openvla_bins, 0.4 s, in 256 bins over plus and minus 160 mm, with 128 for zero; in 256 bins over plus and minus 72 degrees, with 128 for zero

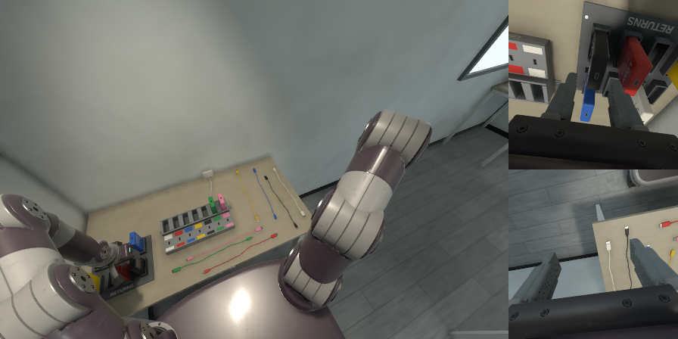R 341 135 746, 0 66 75, -92 29 -26, 94. L -487 346 734, -9 48 87, -91 31 -26, 44. Base. Camera 915, 0 -66 -75

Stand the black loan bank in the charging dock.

128 128 128 128 128 128 255 128 131 132 128 128 128 119 128 128 128
